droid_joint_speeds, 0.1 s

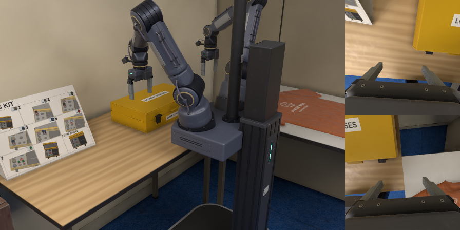R joints 29 2 10 118 -24 55 -6, 327 -349 237, 0 0 -100, 0 -100 0, 110. L joints 20 16 40 120 -35 60 40, 357 171 237, 0 0 -100, 0 -100 0, 109. Torso joints 533. Base. Camera -738 1296 778, 58 -72 -38, -78 -63 0

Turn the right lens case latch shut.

done
